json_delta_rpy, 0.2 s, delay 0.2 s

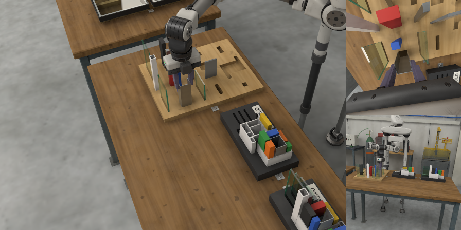R 770 -113 98, 0 0 -100, -99 13 0, 39. Base. Camera 1192 811 1071, -25 -62 -74, -89 45 -8

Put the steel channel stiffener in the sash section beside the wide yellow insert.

{"arm": {"position": {"x": -0.4, "y": 0.9, "z": 22.3}, "grip": 0.00}}
